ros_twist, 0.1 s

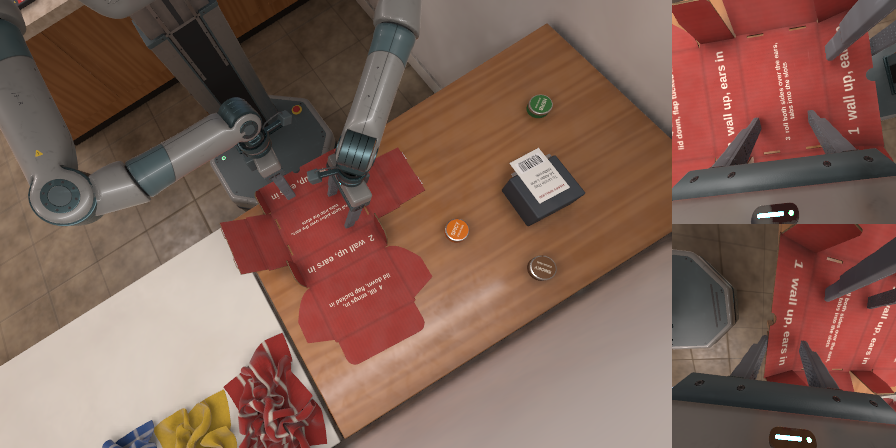R 497 -8 35, 19 -2 -98, 98 -10 19, 59. L 631 80 18, -3 -29 -96, -99 10 0, 88. Base. Camera 950 29 922, -31 2 -95, 53 83 -16

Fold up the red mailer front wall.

right_twist: {linear: {x: 0.042, y: -0.005, z: 0.058}, angular: {x: 0.00, y: -0.03, z: 0.04}}
right_gripper: {position: 0.058}
left_twist: {linear: {x: 0.000, y: 0.000, z: 0.000}, angular: {x: 0.00, y: 0.00, z: 0.00}}
left_gripper: {position: 0.088}
cmd_vel: {linear: {x: 0.000, y: 0.000}, angular: {z: 0.00}}
